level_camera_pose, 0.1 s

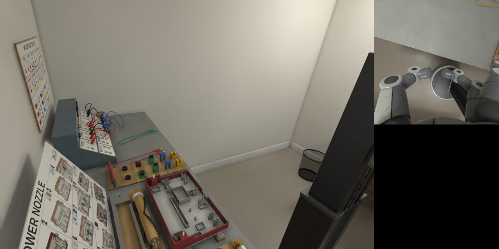R 527 347 -23, -31 94 -16, -65 -9 76, 20, tips 0 -23 158, 30 125 157, 0 20 160, -30 124 157. Base. Camera 609, 3 43 90, 100 -6 0
R632587244469594484435491576020t500500500i500500500m500500500r500500500 B500500500

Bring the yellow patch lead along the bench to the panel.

R628588244469594485435491575020t500499500i500501500
